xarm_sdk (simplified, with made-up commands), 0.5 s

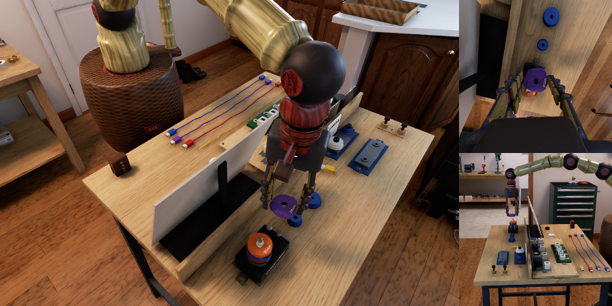R 834 110 157, -1 0 -100, 80 61 -1, 52. Base. Camera 1081 -153 612, -64 35 -68, 49 87 -1
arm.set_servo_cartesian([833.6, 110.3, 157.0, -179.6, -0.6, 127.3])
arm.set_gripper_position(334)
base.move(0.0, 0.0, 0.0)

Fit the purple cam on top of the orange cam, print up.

arm.set_servo_cartesian([853.7, 45.3, 128.2, -179.4, -0.4, 120.3])
arm.set_gripper_position(255)
base.move(0.1, 0.0, 0.0)
